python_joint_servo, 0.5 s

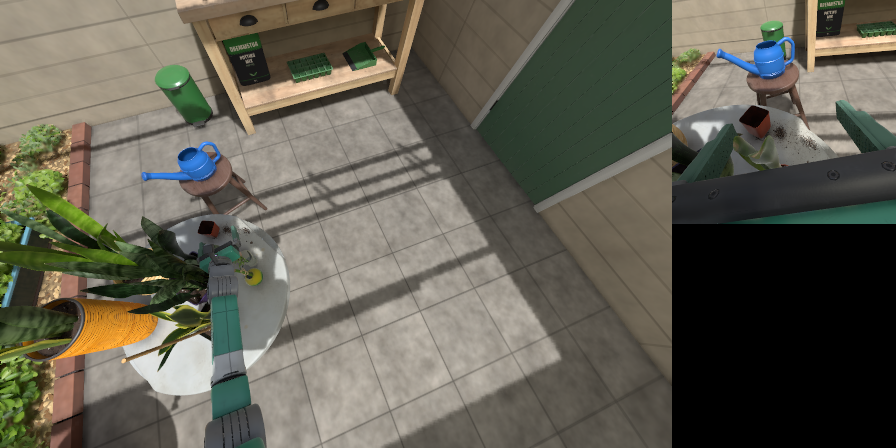R joints 83 -28 -98 65 4 -7 140, 474 430 771, 80 46 -40, 53 -84 9, 110. Torso joints 315. Camera 256 3 1523, 36 2 -93, 5 -100 0
arm.servo_j([1.456, -0.486, -1.718, 1.142, 0.070, -0.121, 2.439])
arm.gripper.move(0.110)
torso.move(0.315)

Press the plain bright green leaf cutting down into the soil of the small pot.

arm.servo_j([1.497, -0.442, -1.786, 1.137, 0.122, -0.107, 2.451])
